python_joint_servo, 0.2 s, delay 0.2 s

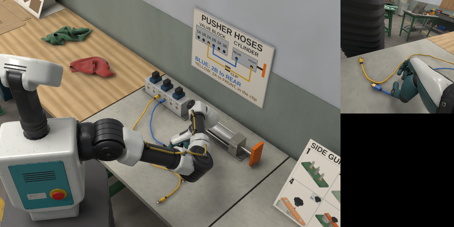R joints 3 54 81 95 -103 -69, 273 -434 46, -41 12 -90, 27 96 0, 11, tips 18 29 107, 18 65 108, 6 43 74, -10 40 66, -22 39 59. Torso joints 439. Base. Camera -839 -259 1361, 72 -9 -68, -13 -99 0
arm.servo_j([0.052, 0.942, 1.414, 1.664, -1.792, -1.202])
arm.gripper.move(0.011)
arm.move_thumb(0.018, 0.029, 0.107)
arm.move_index(0.018, 0.065, 0.108)
arm.move_middle(0.006, 0.043, 0.074)
arm.move_ring(-0.010, 0.040, 0.066)
arm.move_little(-0.022, 0.039, 0.059)
torso.move(0.439)
base.move(0.000, 0.000, 0.000)

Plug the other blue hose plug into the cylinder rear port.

arm.servo_j([0.051, 0.943, 1.417, 1.665, -1.791, -1.200])
arm.move_little(-0.021, 0.039, 0.059)
base.move(-0.028, -0.032, 0.035)
